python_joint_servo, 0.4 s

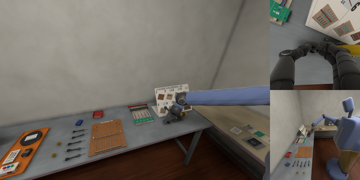R joints 107 69 -127 117 -55 -35 -157, 741 -531 854, 50 -22 -84, 19 -91 36, 23, tips 0 -24 177, 15 22 178, -15 23 178. Torso joints 677. Base. Head -16 27. Camera 143 -34 1523, 86 -24 -46, -27 -96 0
arm.servo_j([1.868, 1.204, -2.212, 2.038, -0.962, -0.606, -2.733])
arm.gripper.move(0.023)
arm.move_thumb(0.000, -0.024, 0.177)
arm.move_index(0.015, 0.022, 0.178)
arm.move_middle(-0.015, 0.023, 0.178)
torso.move(0.677)
base.move(0.000, 0.000, 0.000)
head.move(-0.277, 0.469)

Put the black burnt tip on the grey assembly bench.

arm.servo_j([1.904, 1.224, -2.191, 2.076, -1.028, -0.594, -2.702])
arm.gripper.move(0.020)
arm.move_thumb(0.000, -0.023, 0.177)
arm.move_index(0.015, 0.021, 0.178)
arm.move_middle(-0.015, 0.021, 0.178)
